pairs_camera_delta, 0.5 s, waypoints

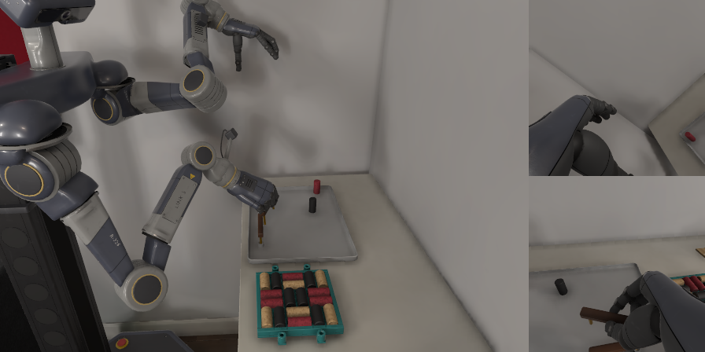R 8 71 969, 25 52 82, 90 18 -39, 1, tips 15 36 124, 18 59 125, 7 45 63, -10 41 56, -22 41 51. L -23 -344 1093, 33 80 51, -94 25 22, 96, tips 15 12 123, 21 -106 124, 4 -106 125, -13 -107 122, -28 -104 102. Base. Camera 1471, -2 -89 -45

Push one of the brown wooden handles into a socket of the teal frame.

R: position x=+25 y=+66 z=-130 rotation rx=+0.0 ry=+23.3 rz=+11.8 grip=-1 thumb thumb_x=+4 thumb_y=+21 thumb_z=-8 index index_x=+2 index_y=-20 index_z=-9 middle middle_x=+0 middle_y=+0 middle_z=+0 ring ring_x=-1 ring_y=+1 ring_z=-1 little little_x=+0 little_y=+0 little_z=+0 | L: position x=+0 y=+0 z=+0 | base forward=+0 left=+0 turn_left=+0.0
